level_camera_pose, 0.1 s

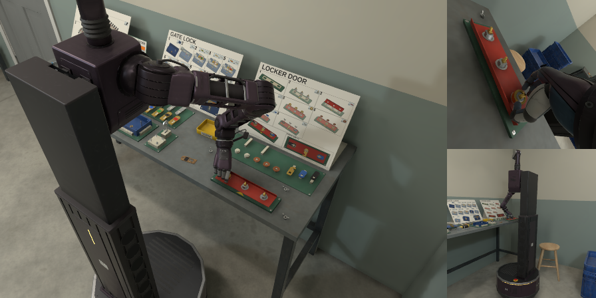R 14 980 896, 0 100 0, -7 0 -100, 17, tips 14 18 90, 14 60 92, 5 36 62, -9 34 55, -18 33 50. Base. Camera 1803, 0 68 73, 100 0 0
R503745474500600500493500400017t500500500i500500500m500500500r500500500l500500500 B500500500

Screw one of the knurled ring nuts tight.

R503745474500600500524500403017m500500499
